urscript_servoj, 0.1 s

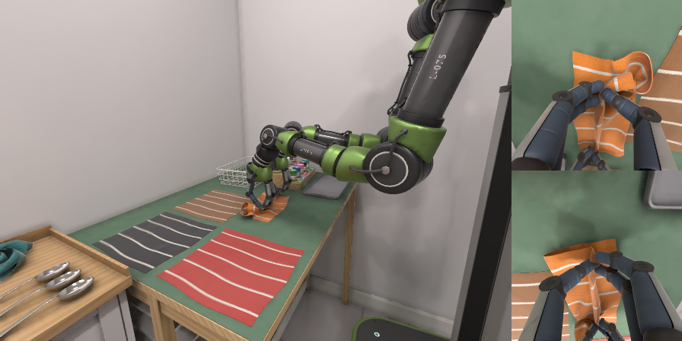R joints -16 6 96 -8 -69 -166, 539 -106 815, -9 0 -100, -100 -3 9, 0, tips 0 -9 144, 12 6 142, -12 3 147. L joints -22 9 93 -13 -69 -157, 537 56 814, -9 0 -100, 100 0 -9, 0, tips 0 15 143, 12 2 146, -12 -2 142. Torso joints 632. Base. Camera 209 728 1127, 45 -86 -25, -89 -45 -4
servoj([-0.2732, 0.1118, 1.6822, -0.1476, -1.1974, -2.8903]) # right
rq_move(255) # right
set_thumb([0.000, -0.009, 0.144]) # right
set_index([0.012, 0.006, 0.142]) # right
set_middle([-0.012, 0.003, 0.147]) # right
servoj([-0.3881, 0.1510, 1.6305, -0.2340, -1.2127, -2.7382]) # left
rq_move(255) # left
set_thumb([0.000, 0.015, 0.143]) # left
set_index([0.012, 0.002, 0.146]) # left
set_middle([-0.012, -0.002, 0.142]) # left
set_torso([0.632])
set_base([0.000, 0.000, 0.0000])

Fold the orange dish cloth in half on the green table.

servoj([-0.2742, 0.1092, 1.6832, -0.1484, -1.1958, -2.8892]) # right
set_thumb([0.000, 0.009, 0.135]) # right
set_index([0.012, 0.005, 0.142]) # right
set_middle([-0.012, -0.017, 0.138]) # right
servoj([-0.3901, 0.1487, 1.6339, -0.2396, -1.2174, -2.7277]) # left
set_thumb([0.000, 0.001, 0.137]) # left
set_index([0.012, 0.016, 0.138]) # left
set_middle([-0.012, 0.003, 0.140]) # left
set_base([0.000, 0.000, 0.0001])
